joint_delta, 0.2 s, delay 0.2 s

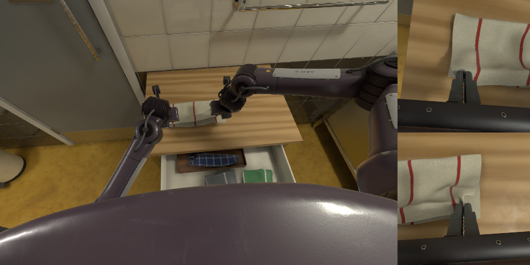R joints 80 41 -105 101 -55 -30 141, 533 -149 186, 41 2 -91, 4 -100 -1, 2. L joints 7 9 -30 104 11 -85 22, 515 85 186, 40 0 -92, 3 -100 1, 2. Torso joints 767. Base. Camera 120 -8 784, 47 -5 -88, -11 -99 0

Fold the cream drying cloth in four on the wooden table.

R492497489501514484498501 L488506495499503514503501 B500500500
